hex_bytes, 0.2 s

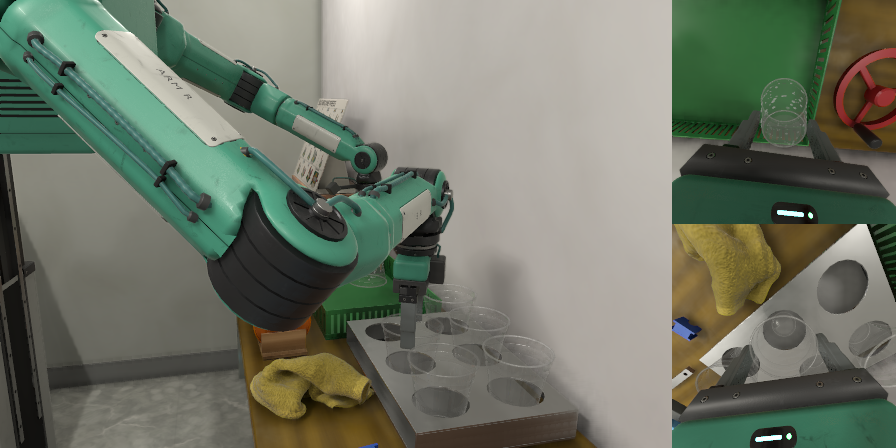R 117 345 761, 0 100 1, 26 -1 97, 88. L 79 353 1254, 0 100 0, -15 0 99, 66. Base. Camera 452, 0 23 97, 100 0 0

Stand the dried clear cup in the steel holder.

8017FA8107FD8048000C38018008008057F380D691800800800
